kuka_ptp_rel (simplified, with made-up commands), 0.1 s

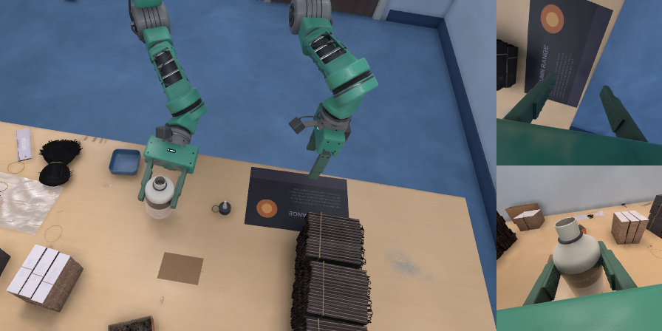R joints -33 -3 7 94 111 44 40, 586 1 107, 98 2 -21, 5 -99 13, 58. L joints 16 -46 81 76 56 -136 135, 380 319 93, 9 -7 -99, -99 -15 -8, 80. Torso joints 227. Base. Camera 916 210 795, -57 -5 -82, -20 98 8

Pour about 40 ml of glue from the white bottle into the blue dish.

R: PTP_REL {A1 0.87, A2 -3.60, A3 1.01, A4 3.17, A5 0.76, A6 1.31, A7 -5.52}
R: GRIP(48.6)
L: PTP_REL {A1 -3.20, A2 2.91, A3 0.21, A4 -3.69, A5 -0.85, A6 0.52, A7 2.65}
L: GRIP(46.0)
